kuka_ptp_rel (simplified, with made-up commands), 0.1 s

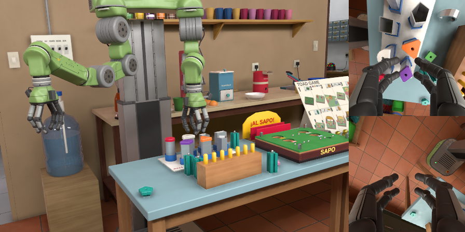R joints 55 -21 87 49 116 153 -65, 310 -525 1001, 0 0 -100, -58 82 0, 34, tips 19 -25 146, 18 25 146, -18 25 146, -18 -25 146. L joints -29 -11 56 70 113 156 -29, 431 2 940, -1 1 -100, 99 15 -1, 31, tips 18 23 147, 18 -24 147, -18 -24 146, -18 24 147. Torso joints 765. Base. Camera 1460 -587 1236, -88 43 -20, 45 89 -5

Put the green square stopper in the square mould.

R: PTP_REL {A1 0.07, A2 0.17, A3 -1.76, A4 1.70, A5 -0.13, A6 0.18, A7 -0.21}
L: PTP_REL {A1 1.26, A2 3.14, A3 -1.30, A4 -3.97, A5 5.84, A6 -6.78, A7 6.98}
L: GRIP(31.2)
SET_torso({t1 4.7})
